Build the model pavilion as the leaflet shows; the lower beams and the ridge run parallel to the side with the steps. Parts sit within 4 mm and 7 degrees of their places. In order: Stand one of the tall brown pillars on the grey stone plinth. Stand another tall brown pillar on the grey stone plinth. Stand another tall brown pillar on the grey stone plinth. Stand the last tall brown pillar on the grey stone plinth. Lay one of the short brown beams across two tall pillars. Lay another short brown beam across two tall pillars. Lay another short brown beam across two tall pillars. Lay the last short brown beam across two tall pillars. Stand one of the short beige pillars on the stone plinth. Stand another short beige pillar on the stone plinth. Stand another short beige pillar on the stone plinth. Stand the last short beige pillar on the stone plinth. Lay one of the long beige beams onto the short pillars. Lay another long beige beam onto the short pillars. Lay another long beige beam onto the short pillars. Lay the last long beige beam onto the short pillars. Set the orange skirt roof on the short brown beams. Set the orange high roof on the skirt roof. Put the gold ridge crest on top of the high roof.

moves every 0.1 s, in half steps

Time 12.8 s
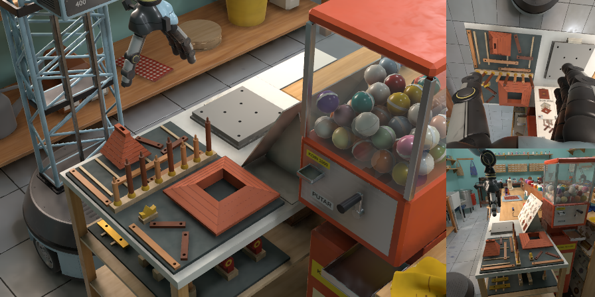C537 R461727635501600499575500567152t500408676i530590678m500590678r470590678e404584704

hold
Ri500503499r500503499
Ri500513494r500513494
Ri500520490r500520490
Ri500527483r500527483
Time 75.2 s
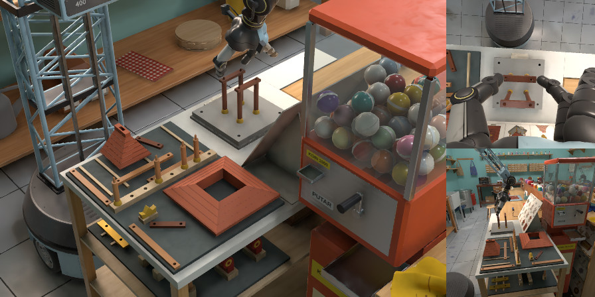C537 R511754677474591532576499565068t500453676i530622659m500545678r470625657e449613688

R476472484500504500500
R446472466498514498500
R416486449498526498500
R397492437498540498500
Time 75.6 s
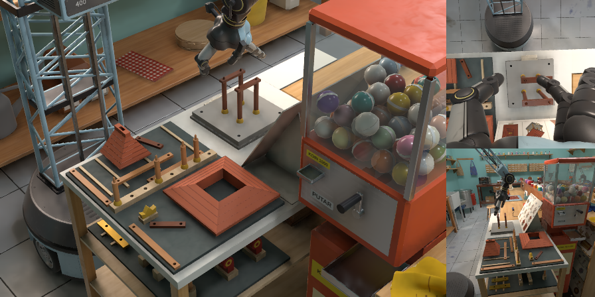C537 R501749671478592533582500557067t500454676i530622659m500544678r470625657e440607688

R392496433496552496500
R392498433494556497500
R390500435494558499500
R390508435494558499500
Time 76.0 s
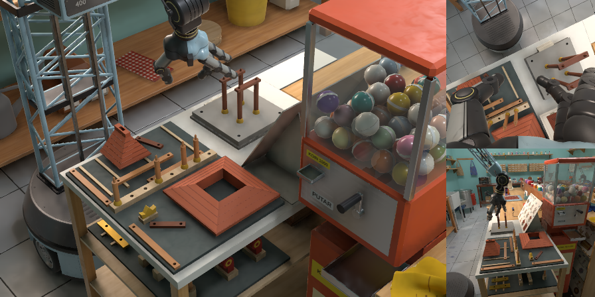C537 R475749655496594535599499515067t500454676i530622659m500544678r470625657e423600686

R392516435492558499500
R397532439492558501500
R405548444494556503500
R425574456494554503500
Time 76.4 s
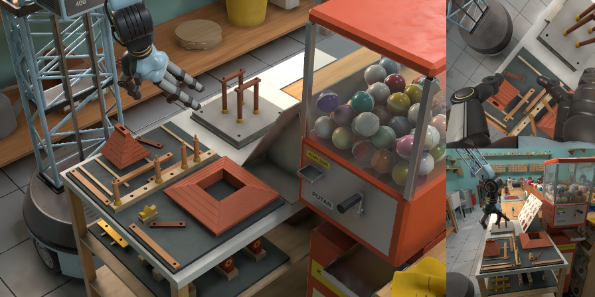C537 R456755643508595530597499478067t500454676i530622659m500544678r470625657e411600683

R444592468492550503500
R470594485494538503500
R491582495496522500500
R500560502496510500500
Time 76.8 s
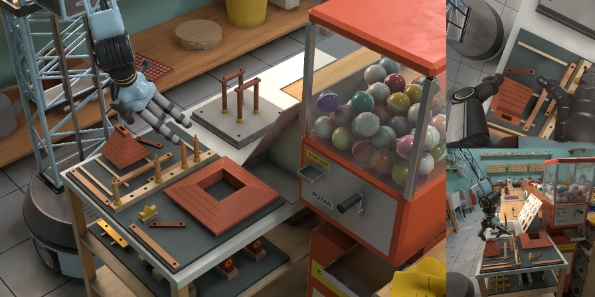C537 R449776638515596524587499450067t500454676i530622659m500544678r470625657e409609673

R500540502
R502520502498500500500
R502508500
hold
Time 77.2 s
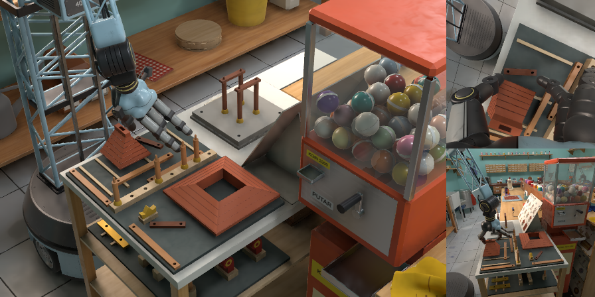C537 R449780639515596524586499450067t500454676i530622659m500544678r470625657e410612670

R500500502
hold
hold
hold
R500482500
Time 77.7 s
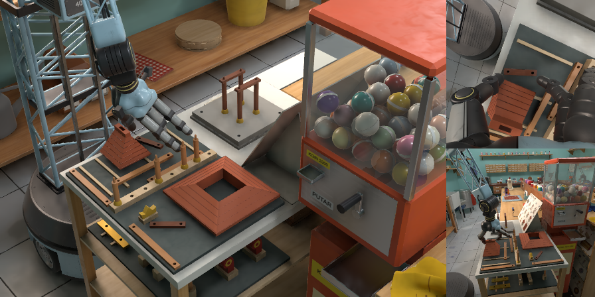C537 R449780639515596523586499450067t500454676i530622659m500544678r470625657e410612670

R502464502
R507450507
R511454513
R511504509500502500500
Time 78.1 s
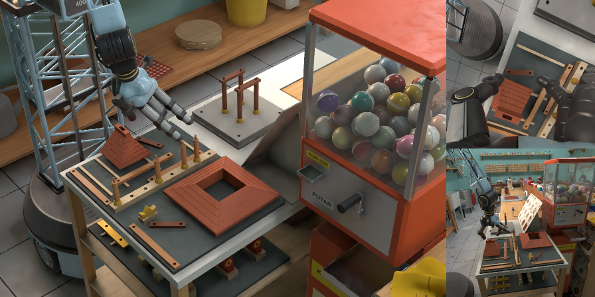C537 R450771640515596523586499450067t500454676i530622659m500544678r470625657e410606676

R505560506
R502580502
R500566500
R500544502i500504496
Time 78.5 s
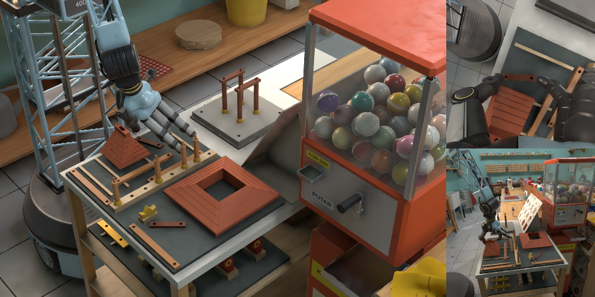C537 R451784641515596524586499449067t500454676i530622659m500544678r470625657e412614668

R498530500
R500514500
R500504500
hold
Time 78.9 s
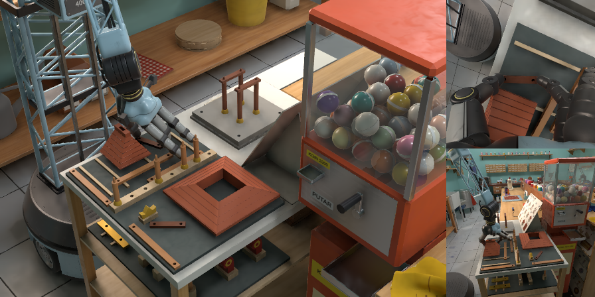C537 R451788641515596523586499449067t500454675i530622659m500544678r470625657e412617666

Rt500500501
Rt500501501i500503498m500498500
Rt500505501m500495500
R500506500t500505500
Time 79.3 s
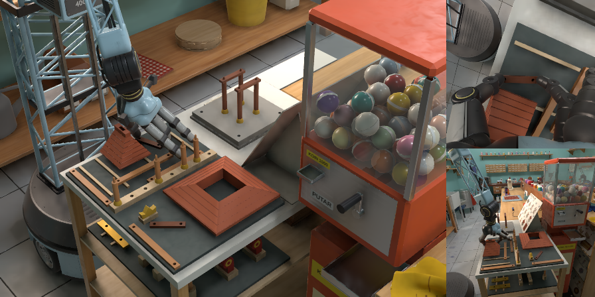C537 R451788641514596523586500449065t500455676i530624658m500543678r470625657e413617666

Rt500505500m500495500
Rt500505500m500495500
hold
Rt500505500m500495500
Rt500505500
Rt500505500
Rt500505500m500495500
Rt500505500
Rt500505500m500499500
Rt500505500
Rt500505500
Rt500505500
Rt500505500m500499500
Rt500505500
Rt500506500
hold
Rt500503499m500496499
Rt500507498i500496504m500489498r500497502
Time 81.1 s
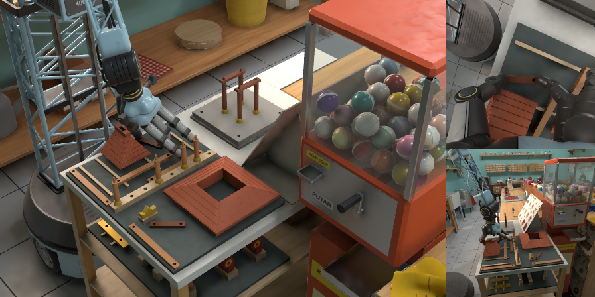C537 R451788641514596523586500449061t500459676i530625657m500544678r470625657e413617666

Rt500512497i500493506m500482496r500493506
Rt500514497i500493506m500481496r500493506
Ri500492506m500483497r500492506
Ri500492506r500492506
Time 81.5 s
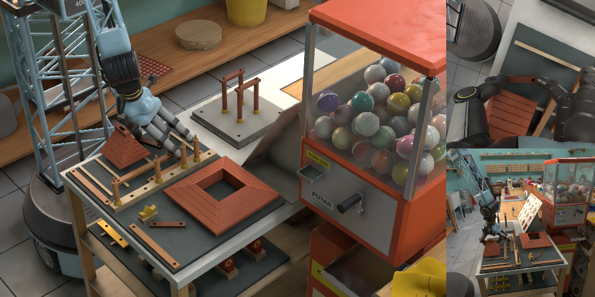C537 R451788641515596523586499449058t500459676i530617663m500541677r470617663e412617666

Ri500492506r500492506
Ri500492505r500492505
Ri500492505r500492505
R500504500i500492505r500493504
